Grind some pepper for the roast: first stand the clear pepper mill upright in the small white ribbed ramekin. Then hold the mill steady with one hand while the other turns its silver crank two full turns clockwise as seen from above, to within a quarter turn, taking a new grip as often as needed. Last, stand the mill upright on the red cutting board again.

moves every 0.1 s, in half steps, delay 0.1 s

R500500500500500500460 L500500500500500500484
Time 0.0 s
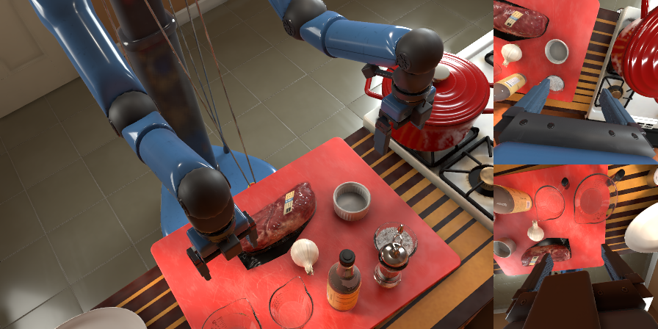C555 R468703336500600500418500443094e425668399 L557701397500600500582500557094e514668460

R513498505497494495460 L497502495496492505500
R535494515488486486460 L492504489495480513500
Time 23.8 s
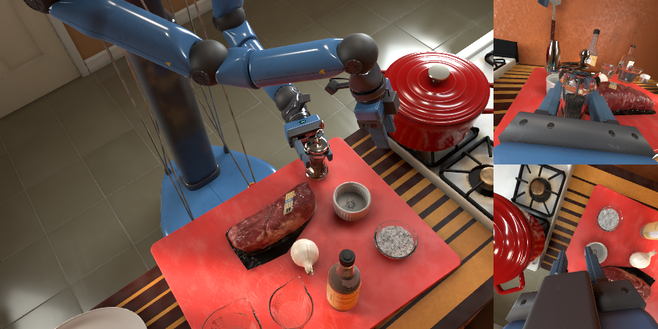C555 R553708403531594486459500409036e460671435 L518744416529498404404500471050e462720537

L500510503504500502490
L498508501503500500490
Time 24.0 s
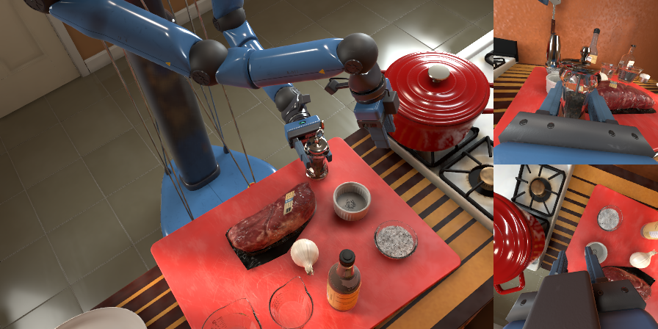C555 R553708403531594486459500409036e460671435 L518745416528499404404500472047e462720537

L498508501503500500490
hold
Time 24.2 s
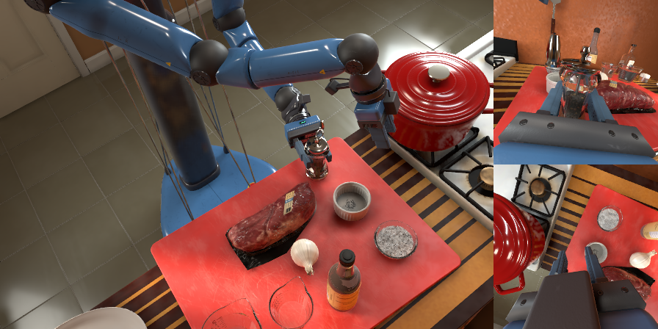C555 R553708403531594486459500409036e460671435 L518745416528499404404500472047e462720537

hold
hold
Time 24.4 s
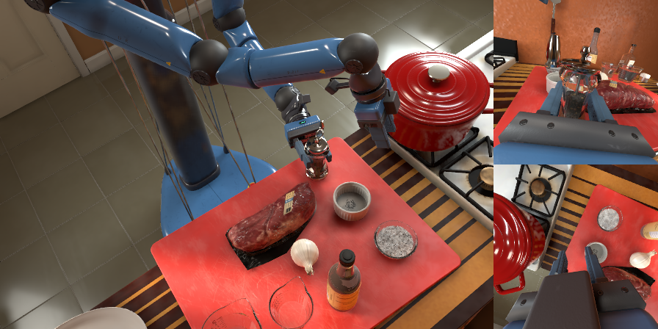C555 R553708403531594486459500409036e460671435 L518745416528499404404500472046e462720537

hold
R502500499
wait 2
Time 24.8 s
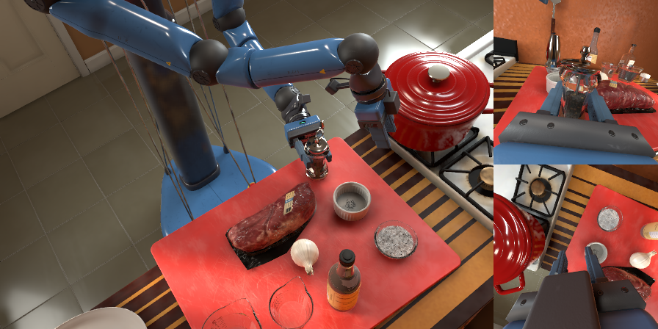C555 R553708403531594486459500409036e460671435 L518745416528499404404500472046e462720537

hold
L500500500500500500500
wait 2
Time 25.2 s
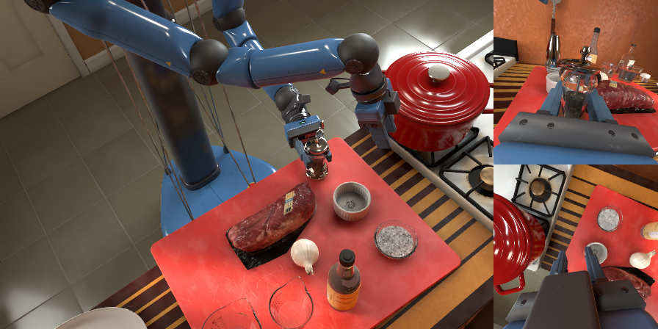C555 R553708403531594486459500409036e460671435 L518745416528499404404500472046e462720537

hold
R500500500
L500498500
hold
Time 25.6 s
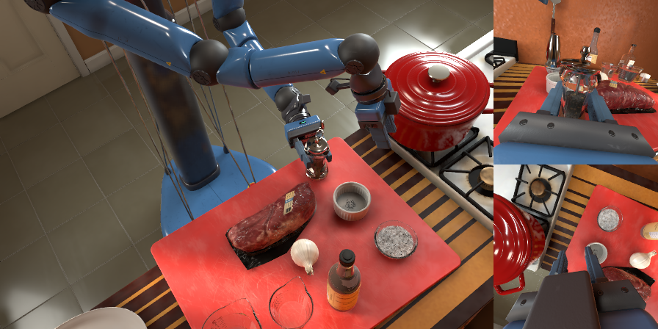C555 R553708403531594486459500409036e460671435 L518745416528499404404500472046e462720537

hold
L498500501500500500529
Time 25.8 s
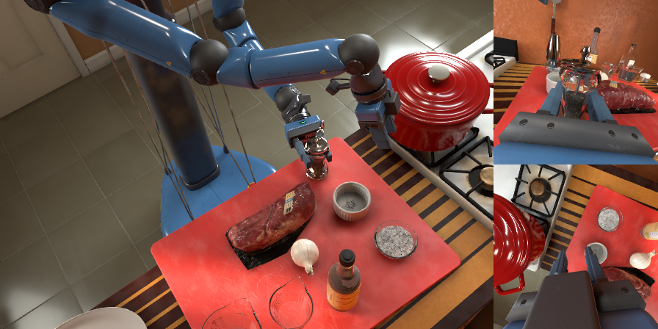C555 R553709403531594486459500409036e460671435 L518745416528499404404500472046e462720537

hold
hold
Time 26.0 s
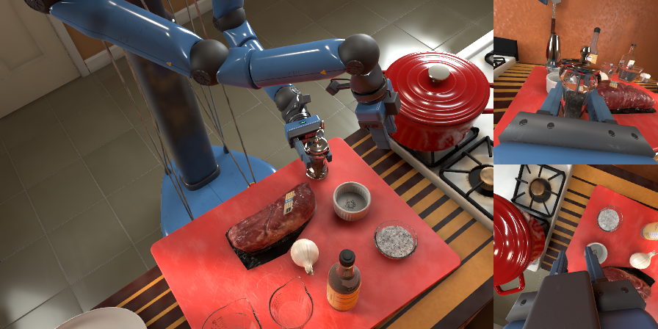C555 R553709403531594486459500409036e460671435 L518745416528499404404500472046e462720537

L500500500
hold
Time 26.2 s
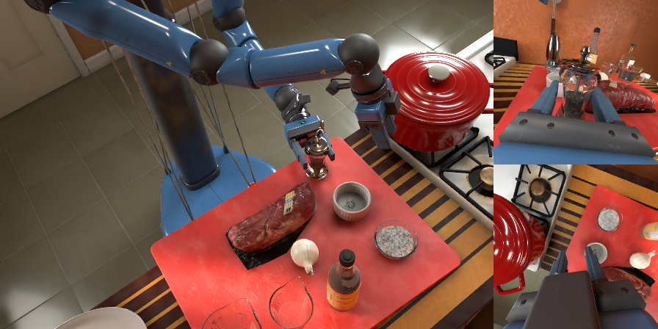C555 R553708403531594486459500409036e460671435 L518745416528499404404500472071e462720537

hold
L499500506
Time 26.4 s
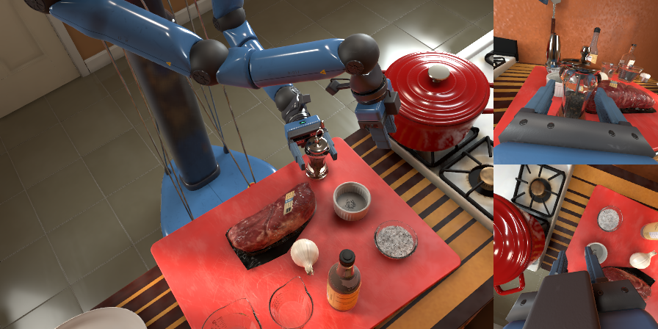C555 R553708403531594486459500409036e460671435 L518745416528499404404500472075e462720537

L491502526
L484502550
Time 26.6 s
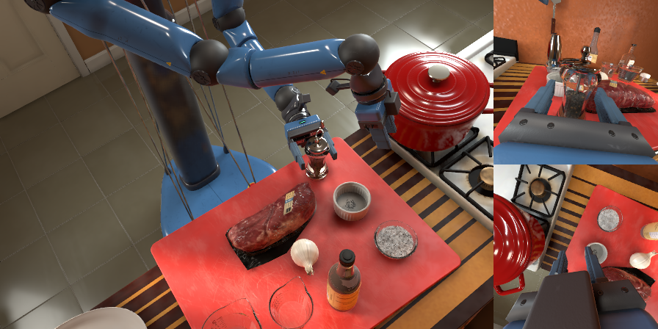C555 R553709403531594486459500409036e460671435 L518745417528499404404500472075e461720537

R498498501 L478496567
L477488572500500500500
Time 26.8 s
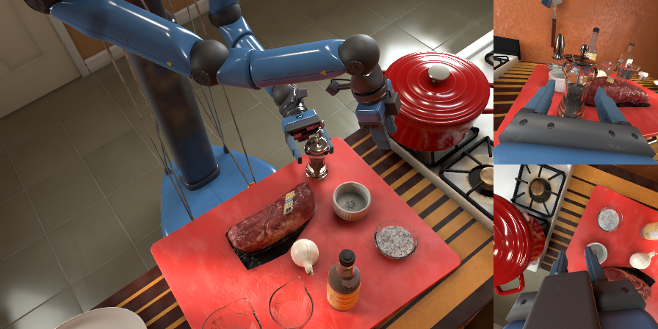C555 R553709403531594486459500409036e460671435 L516746424528499404404500472075e458719541

L481484564
L486484549
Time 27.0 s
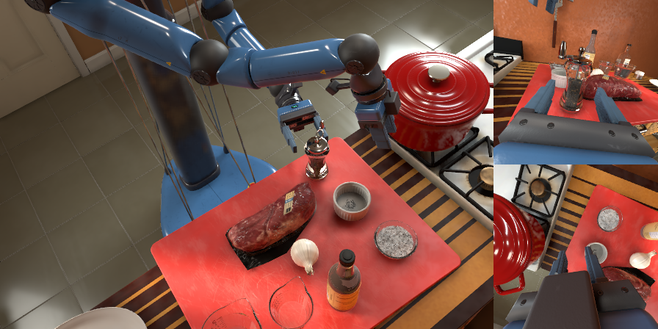C555 R553708403531594486459500409036e460671435 L513744432528500404404500472075e453716547

L493490525
L499498506
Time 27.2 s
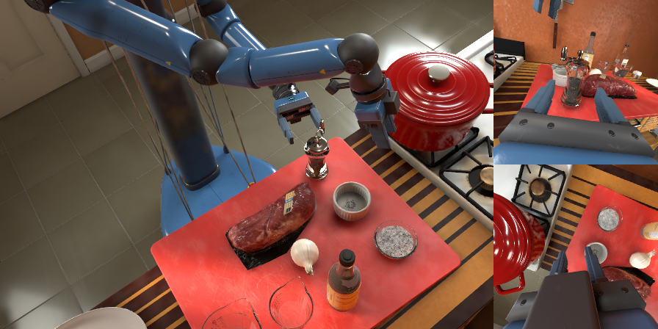C555 R553708403531594486459500409036e460671435 L511743437528500404404500472075e448714550

hold
hold
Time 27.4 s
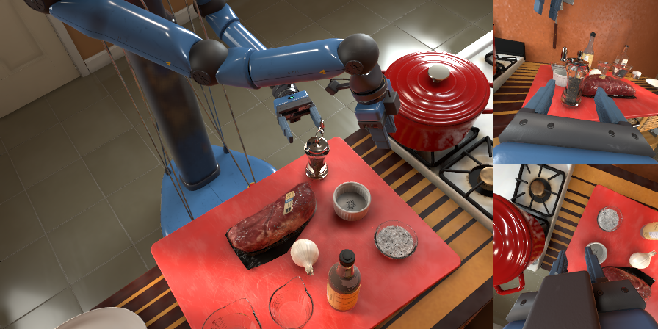C555 R553708403531594486459500409036e460671435 L512743437528500404404500472075e447714550

hold
hold
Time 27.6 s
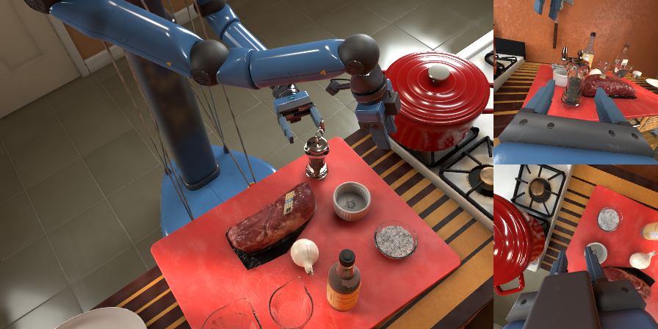C555 R553709403531594486459500409036e460671435 L512743437528500404404500472075e447714550

hold
hold
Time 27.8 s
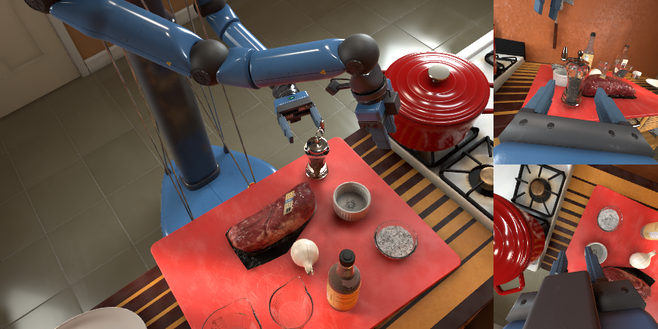C555 R553708403531594486459500409036e460671435 L512743437528499404404500472075e447714550

hold
hold
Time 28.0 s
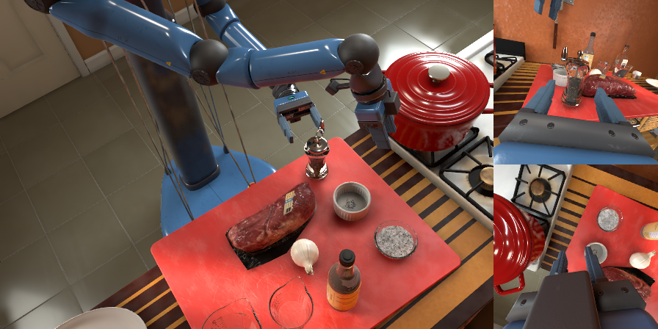C555 R553708403531594486459500409036e460671435 L512743437528499404404500472075e447714550

hold
hold
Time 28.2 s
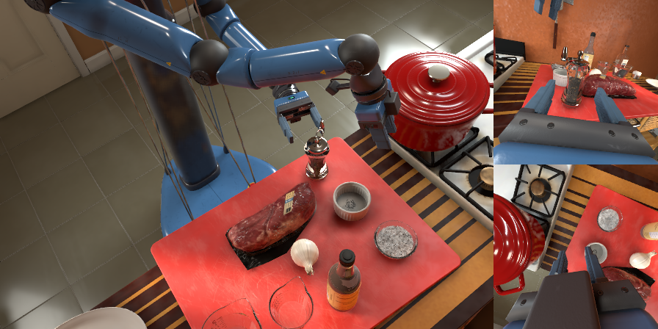C555 R553708403531594486459500409036e460671435 L512743437528499404404500472075e447714550

hold
hold
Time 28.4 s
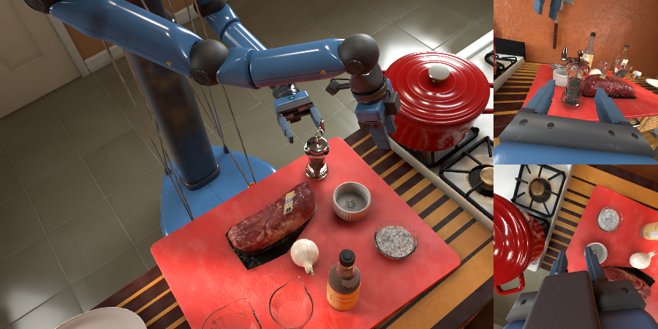C555 R553708403531594486459500409036e460671435 L512743437528499404404500472075e447714550

done
